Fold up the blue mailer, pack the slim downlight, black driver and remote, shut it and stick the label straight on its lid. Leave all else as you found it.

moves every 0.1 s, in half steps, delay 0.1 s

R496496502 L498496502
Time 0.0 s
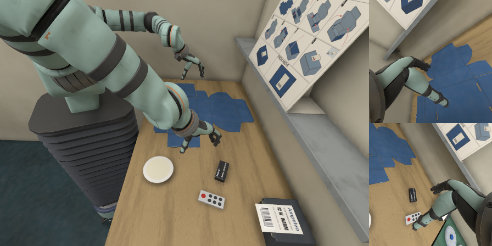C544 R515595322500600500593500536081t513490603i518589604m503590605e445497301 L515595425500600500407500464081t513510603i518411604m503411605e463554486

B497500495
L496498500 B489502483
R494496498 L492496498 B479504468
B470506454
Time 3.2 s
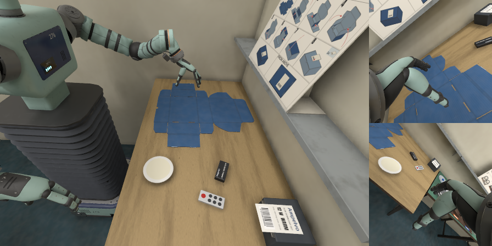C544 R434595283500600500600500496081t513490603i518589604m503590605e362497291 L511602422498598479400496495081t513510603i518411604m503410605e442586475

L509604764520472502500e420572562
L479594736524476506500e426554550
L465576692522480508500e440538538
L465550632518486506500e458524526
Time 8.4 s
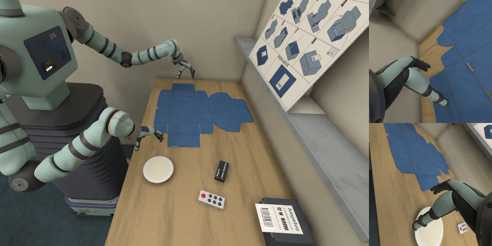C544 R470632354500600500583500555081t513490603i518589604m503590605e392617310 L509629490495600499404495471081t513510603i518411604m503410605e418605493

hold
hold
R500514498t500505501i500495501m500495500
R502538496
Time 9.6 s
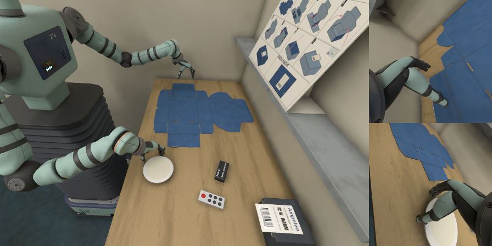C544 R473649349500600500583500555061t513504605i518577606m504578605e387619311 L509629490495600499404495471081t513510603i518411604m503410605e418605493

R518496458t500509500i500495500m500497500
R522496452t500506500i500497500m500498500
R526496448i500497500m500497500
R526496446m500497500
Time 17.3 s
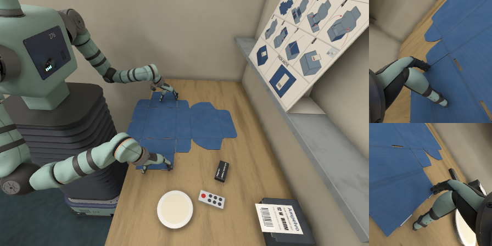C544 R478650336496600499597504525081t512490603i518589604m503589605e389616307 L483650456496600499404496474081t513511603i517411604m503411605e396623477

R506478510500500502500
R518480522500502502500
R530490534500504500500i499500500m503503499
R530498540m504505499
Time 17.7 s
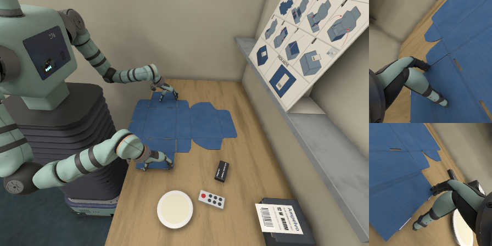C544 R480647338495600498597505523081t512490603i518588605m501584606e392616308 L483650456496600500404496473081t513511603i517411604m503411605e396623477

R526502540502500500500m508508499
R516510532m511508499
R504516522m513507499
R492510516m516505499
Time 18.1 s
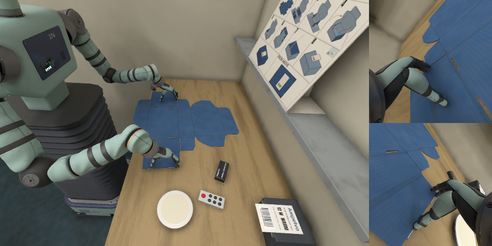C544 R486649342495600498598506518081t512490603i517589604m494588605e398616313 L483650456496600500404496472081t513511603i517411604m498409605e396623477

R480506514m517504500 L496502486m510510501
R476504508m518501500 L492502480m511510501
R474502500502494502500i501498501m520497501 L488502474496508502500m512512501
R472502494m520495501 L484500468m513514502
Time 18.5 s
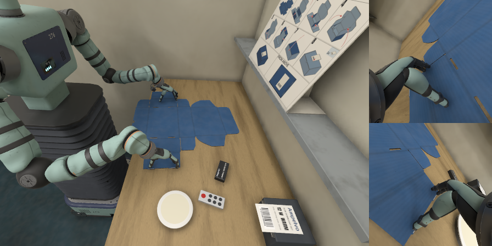C544 R483650342496600498598504517081t512490603i518591603m494595603e395617313 L483650456496600500404496472081t513511603i517410604m497406604e395623476

R472502490i500497501m520494501 L482500462496510502500i501502501m514516502
R472502486504494504500i499497501m519493501 L482500460m515518502
R472502488i498497501m520493501 L482500460496510502500m515519502
R474502490 L482500460496510502500i501502501m516520502e496500502
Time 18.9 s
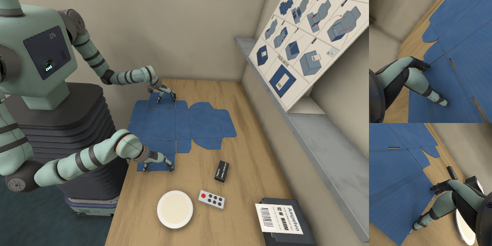C544 R478650337496600498599504515081t512490603i519589604m497592604e389618309 L479650451495600500404496473081t513511603i517410604m497405604e393624474

R474502490502494502500m519494500 L482500460494512502500m516521502e500498510
R474502490m520494500 L482500458m517523502e502498510
R476502488m520495500 L484500456496512502500i501502501m517524502e502500504
R476502486502492504500i498500500m520496500 L484500454m517524502e500500494
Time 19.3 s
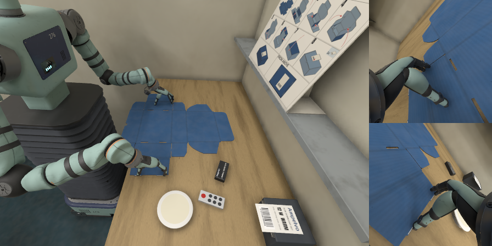C544 R473650332497600498599504514081t512490603i518588605m499588605e383617306 L476650446496600500404496473081t513511603i518410604m497406604e392625474

R478504486 L484500452494512502500m518525501e500502490
R478504486504494504500m519498499 L484500452m518525501e504500500
R478504486m520498499 L484500454494512504500m519526501e510496508
R478504488m519499499 L484500454m519527500e508496502
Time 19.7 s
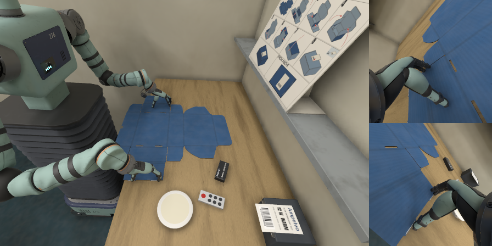C544 R469650326496600498599504513081t512490603i517588604m503586605e378616302 L473650440496600501403496474081t513510603i518412605m495407604e392625473

R478504486502492504500i501501500m518500499 L484500452494514502500
R480504490m517502499 L484500454m519528500
R482504494504494502500m516503499 L486500458m520528500e508498500
R484504490m514503498 L488502470i500499500m513523499e512496510
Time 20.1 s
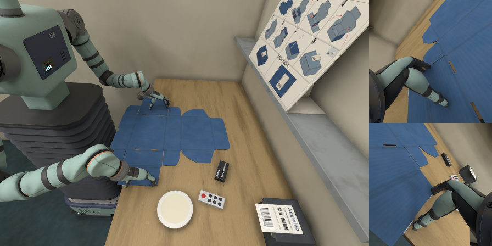C544 R465650321496600498599504512081t512490603i518589604m509586606e373615299 L471650434496600500403496477081t513510603i518412605m502414605e392625471

R486502488m506502499 L490504482m504507500e510496510
R490502494i498498501m494500500 Li498498499m502502501
Rm490499501 L496502498i499498500m501497501
Rm490498501 Lm501493503
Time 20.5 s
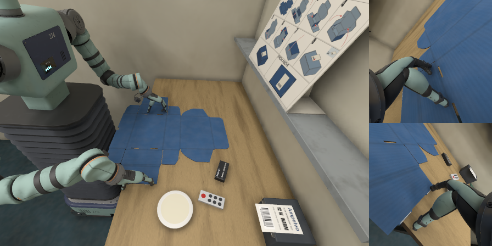C544 R463650319496600500599504514081t512490603i522592603m514591604e371614298 L469650429496600499402496480075t513510603i522413605m512434604e394624472

Ri498497501m492497501 L496504498500502502500i497498499m501488502
Ri497497501 L498504500m501486503
Ri497497501m495496501 Li499499500m501481501
Ri496497501m497496501 Li499500500m500480501
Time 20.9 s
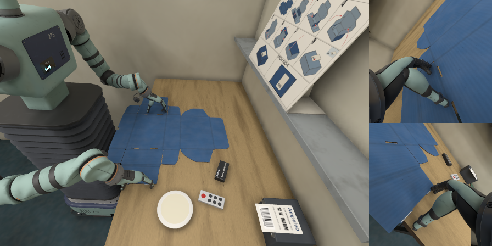C544 R462650319496600500599504515081t512490603i519591604m504591605e371614297 L468650428496600499402496481077t513511603i521411604m510431605e394624472

Lm500477500
Ri498497501 Lm499476498
Ri499497501 Li499500500m499476497
R500492500i500498501m500496501 L502498504i499500500m498479496
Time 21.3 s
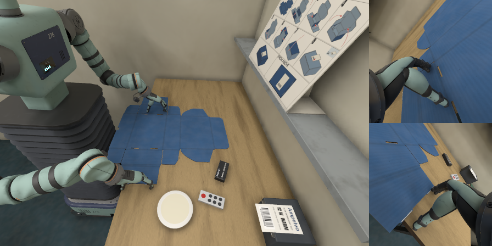C544 R462650318496600500599504515081t512490603i516589604m502590605e371614297 L468649428496600499402496481081t513511603i521411604m509417606e394624472

R502476500 L504482506i498500500
R510472502i501500500m501500500 L510476518498498504500m495503501
R516480506500498502500i502502500m502502500 L516482536500494502500m495511503
R522488508 L522490548500492502500i499500500m497512503
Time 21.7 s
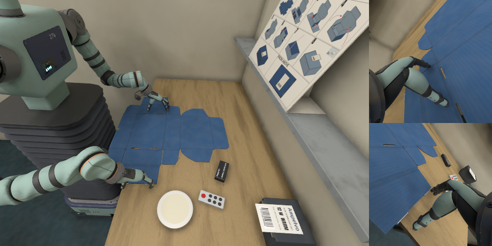C544 R464647318495600499599505515081t512490603i516587605m502587606e372613296 L470647430494600499402494480081t513511603i519411604m506398602e395624472

R528494508500498500500 L528496554500492502500
R526496508 L526502550500492500500e514490526
R520496508500498500500m500501499 L520506542500492500500e512492526
R512496504 L512510526
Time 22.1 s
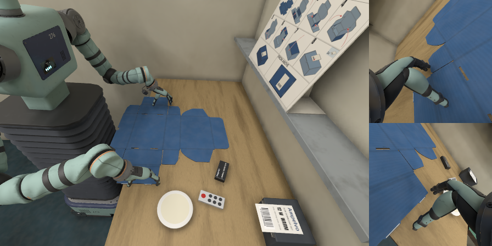C544 R469646320494600500598506516081t512490603i518589604m503589606e379612297 L476647441493600498404493474081t513511603i518411604m503410605e397623476

L504518510
L498514498
L498504488
L498502482
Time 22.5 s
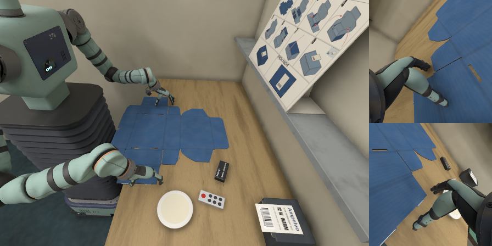C544 R471646320494600500598506517081t512490603i518589604m503590605e381612297 L478650444493600499404493472081t513511603i518411604m503410605e398622479

L498500478
L498500476m501502501
L498500478
L498500476498502502500
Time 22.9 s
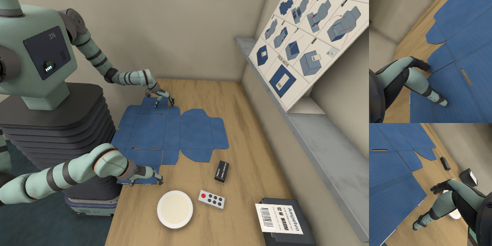C544 R471646320494600500598506517081t512490603i518589604m503590605e381612297 L478650440494600499404494472081t513510603i517410604m503409605e398623475

L498500476
L500502476m502503500
L500502476i501501500
L498500474e510496494
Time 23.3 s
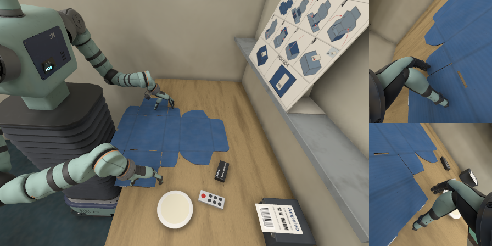C544 R471646320494600500598506517081t512490603i518589604m503590605e381612297 L478650435494600498404493472081t513510603i517410604m502409605e400623472

L498500474500504502500m502503501e514494500
R500498502 L498500484e510496500
Li501501501
Li501502501
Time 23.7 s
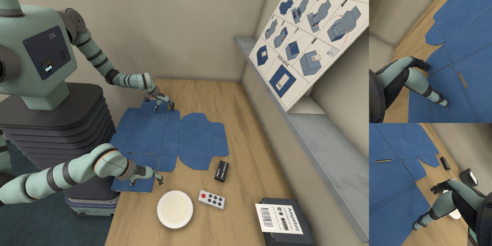C544 R471646320494600500598506517081t512490603i518589604m503590605e381612297 L478650430493600499404493474081t513511603i518411604m503410605e402622471

Li501501500
Li500501500
Li500502500
Li500503501
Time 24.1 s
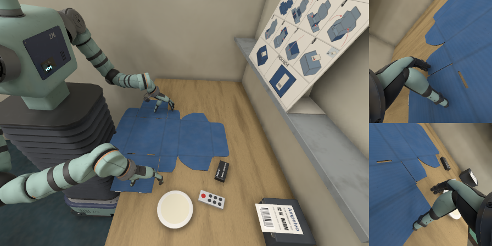C544 R471646320494600500598506517081t512490603i518589604m503590605e381612297 L478650430493600499404493474081t513511603i518411604m504410605e402622471

Li500505501
Li499507502
L498502496i499508502
L496502492i499509503e508496502
L496502488498500502500i500509503e508496502
L496502486i500509502
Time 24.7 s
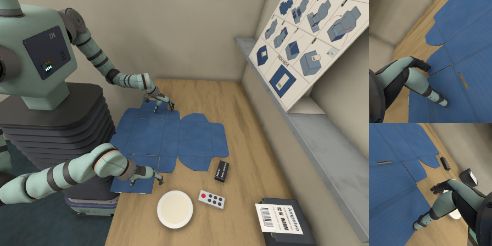C544 R471646320494600500598506517081t512490603i518589604m503590605e381612297 L478650429494600499404494473081t513511603i517414605m503412605e403622471

R496500500 L494502492m502500500
R490504496 L492502510500504502500i500507501
R484508496498502498500 L490504524m502499500
R482510496 L488504530498502502500m500499500
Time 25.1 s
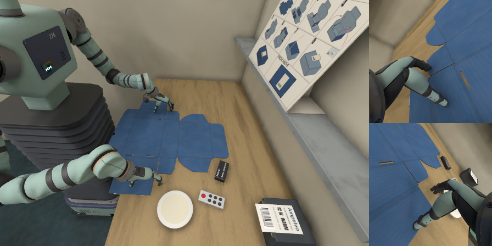C544 R470647319495600499598505517081t512490603i518589604m503590605e380612297 L478649429494600499403494475081t513511603i519417606m505412606e403622471

R484510498500502500500 L486504528i498506501m499499500
R486512500 L484504522500502504500i498505501
R488510502 L484504514
R486502502 L486502506i500493499
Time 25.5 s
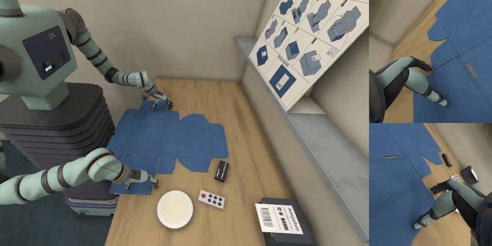C544 R467650319495600499599505516081t512490603i518589604m503590605e376613297 L475650434494600498403493476081t513511603i517422607m505409605e399622476

R484502502 L484500504i501490498m498502500
R484500500500502502500m501497501 L484500502i501490497
R482500502m501495502e486506504 L484500502m499503501
R480500502 L484500502m499504501
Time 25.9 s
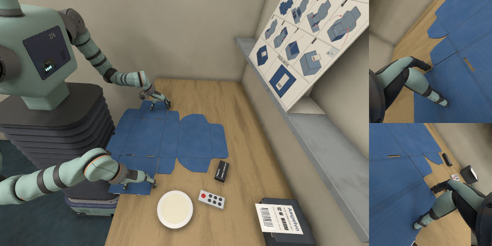C544 R464650319496600499599505515081t512490603i518590604m504593604e373613297 L472650434493600498403493476081t513511603i518413605m503408604e397623476

R484500502m500495502 L488500502
Rm500494502 L492500502m499505501
Ri500498501m500494501 Lm500505501e502496506
Li500496499
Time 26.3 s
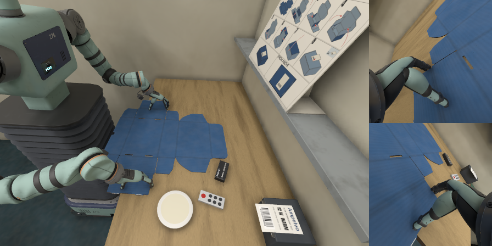C544 R462650319496600499599504515081t512490603i518590604m504592605e370614298 L470650434493600498403493476081t513511603i518413605m503408605e395623476

Ri500498501m500494501 Lm500505501
R496494502i500498501m500494501 L498492500500502502500i500498499m500506501
R496478504m500493501 L498476502500506500500m500506502
R496470510500496500500t500502501i500498501m500498500 L500468508500512500500t500499501i500502501m500502501
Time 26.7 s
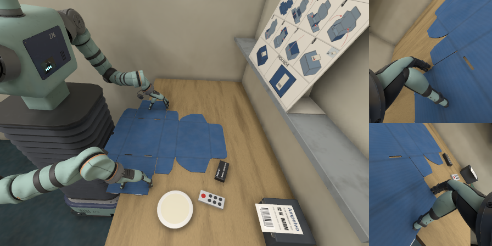C544 R462649319495600499599505515081t512490603i518588604m504587606e370614297 L470649434493600499403493477081t513511603i518411604m503413605e396623477

R494476518500494498500t500501500i500499500m500502499 L506476516500522500500m500498500
R494482526500492496500t500502500i500499500m500501499 L510484520500532500500i500504501m500498499
R496486530502492496500t500502500 L510488522498536498500t500495502i500506502m500501500
R494488528502492496500t500503501i500497501 L510488524498536498500t500499500i500501500m500499499
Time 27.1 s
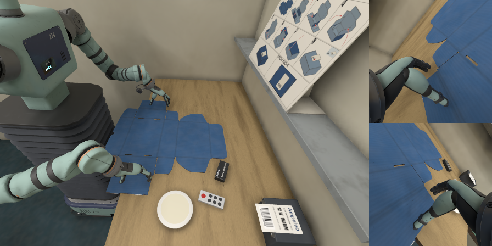C544 R461645323497600499598503520081t512491603i518587605m504587605e371613297 L472644438493600500400493497081t513509604i518414605m503413606e398621483

R494488528500492496500t500507502i500494501m500498500 L510488522500536498500t500498501i499500500m500502500
R496490520500494496500t500501501i500498501m500499500 L506490516500528498500i499500500
R496494510502496498500t500504501i500497500m500497500 L502494508498512500500i500499499
Rt500498499i500503499m500500501
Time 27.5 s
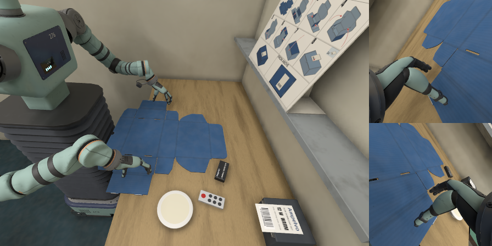C544 R460643328500600500597500524076t512495605i517583606m504585605e371614297 L474643442495600501402495520079t513507604i517416606m503414606e400615494

Rm500501500 L498498500500500500500
Rt500497499m500501500
Ri500501500 B498496500
B491486501
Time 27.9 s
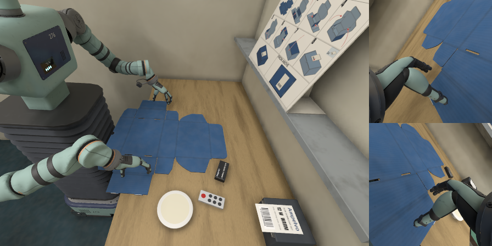C544 R460643328500600500597500525079t512494604i518585605m504585605e370614297 L474643442495600501402494520078t513507604i517419607m503415606e400615494

B483474502
B479467502
B480468502
B485476502
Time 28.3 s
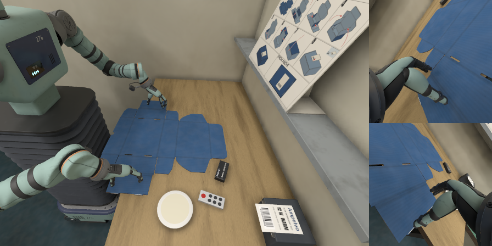C544 R452643317500600500597500525080t512493604i518585605m504585605e364613287 L466642430495600501402495519078t513507604i517419607m503415606e393615485

B493489501
L510506516
hold
hold
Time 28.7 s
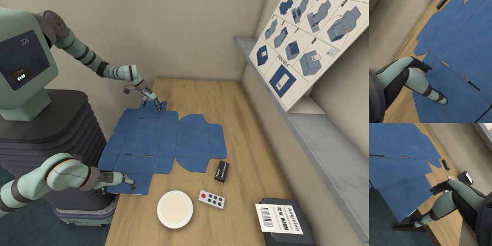C544 R450643314500600500597500526080t512493604i518585605m504585605e361614282 L463643427495600501402495519078t513507604i517419607m503415606e388615479

hold
R492498490
hold
hold
